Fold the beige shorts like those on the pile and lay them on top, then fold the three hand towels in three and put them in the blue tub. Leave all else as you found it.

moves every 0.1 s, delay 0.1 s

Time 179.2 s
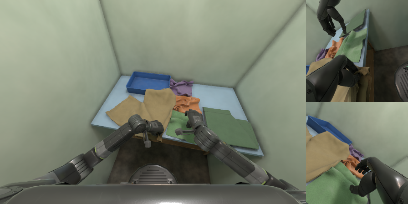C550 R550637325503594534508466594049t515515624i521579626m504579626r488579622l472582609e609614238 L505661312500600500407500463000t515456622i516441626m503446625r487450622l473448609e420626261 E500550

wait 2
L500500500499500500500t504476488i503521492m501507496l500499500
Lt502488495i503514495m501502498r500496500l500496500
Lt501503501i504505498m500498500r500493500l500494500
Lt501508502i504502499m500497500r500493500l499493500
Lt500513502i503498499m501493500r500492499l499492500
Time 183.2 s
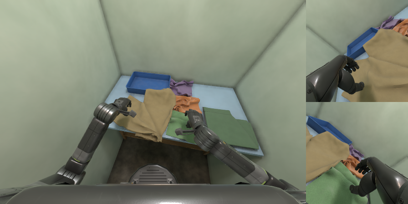C550 R550637325503594534508466594049t515515624i521579626m504579626r488579622l472582609e609614238 L458630340502598520491520402044t515483624i521424625m504424626r487423622l472421609e415627252 E500550

L469503520500484501500
L472503518500486500500
L478502514500489500500
L484501510500493500500
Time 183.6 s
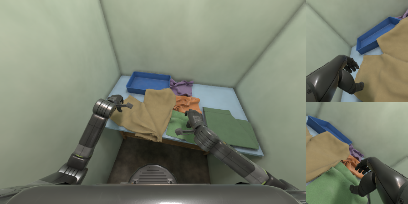C550 R550637325503594534508466594049t515515624i521579626m504579626r488579622l472582609e609614238 L446632348498598520512520403044t515483624i521424625m504424626r487423622l472421609e416627254 E500550

L492501505500496500500
hold
L500500500
hold
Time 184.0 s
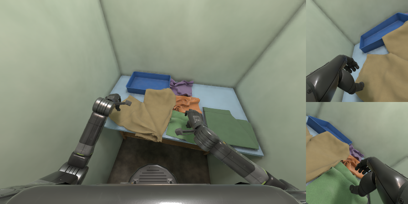C550 R550637325503594534508466594049t515515624i521579626m504579626r488579622l472582609e609614238 L443632350497598520517520404044t515483624i521424625m504424626r487423622l472421609e417627255 E500550

hold
L496503497
L493507493500499500500
L489513488499498500500
L487516485498498500500
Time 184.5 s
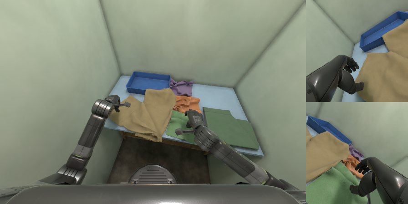C550 R550637325503594534508466594049t515515624i521579626m504579626r488579622l472582609e609614238 L441634348496598520518520404044t515483624i521424625m504424626r487423622l472421609e416627253 E500550

L487519484
L488521485498499500500
L490522487497499499500
L490523488497499499500
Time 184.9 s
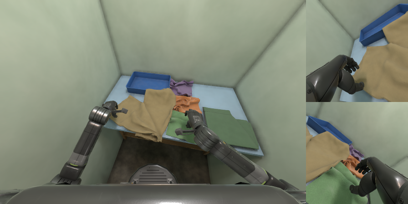C550 R550637325503594534508466594049t515515624i521579626m504579626r488579622l472582609e609614238 L437642342496598517519517403044t515483624i521424625m504424626r487423622l472421609e413628245 E500550

L492523489497499500500
L494523490497500500500
L496522492496500499500
L496521494496500499500
